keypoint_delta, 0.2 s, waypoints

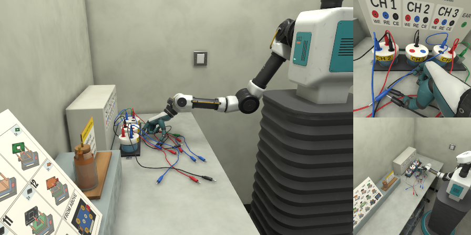R -113 492 1117, -13 88 -47, -96 0 26, 43, tips 15 7 119, 15 87 120, 6 43 75, -10 40 66, -21 39 59. Base. Camera 512, 0 33 95, 100 0 0

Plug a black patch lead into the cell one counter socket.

R499511497500499500500499500t500500500i500500500m500500500r500500500l501500499 B500500500
